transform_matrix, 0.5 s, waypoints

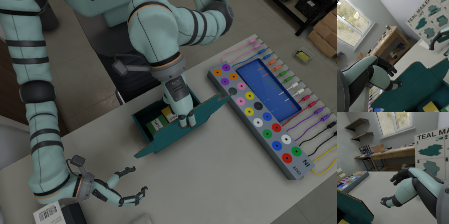R 582 -209 167, -6 86 -51, 100 7 0, 48, tips 13 9 104, 18 70 105, 3 69 105. L 515 -49 300, 8 1 -100, -99 -6 -8, 23, tips 13 -21 105, 18 -57 105, 3 -57 106. Base. Camera 621 -132 697, -30 16 -94, 48 88 0
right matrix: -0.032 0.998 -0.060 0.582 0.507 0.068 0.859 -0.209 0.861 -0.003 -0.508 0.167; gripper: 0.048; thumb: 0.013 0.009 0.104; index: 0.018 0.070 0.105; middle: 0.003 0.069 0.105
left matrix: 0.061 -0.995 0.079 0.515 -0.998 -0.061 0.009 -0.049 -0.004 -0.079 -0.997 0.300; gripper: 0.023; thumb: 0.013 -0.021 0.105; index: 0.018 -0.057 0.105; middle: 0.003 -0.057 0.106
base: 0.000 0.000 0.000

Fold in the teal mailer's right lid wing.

right matrix: -0.032 0.998 -0.061 0.583 0.507 0.068 0.859 -0.209 0.861 -0.004 -0.508 0.167
left matrix: 0.061 -0.997 -0.050 0.512 -0.998 -0.061 -0.003 -0.048 0.000 0.050 -0.999 0.239; gripper: 0.006; thumb: 0.013 -0.030 0.104; index: 0.018 -0.050 0.105; middle: 0.003 -0.050 0.105
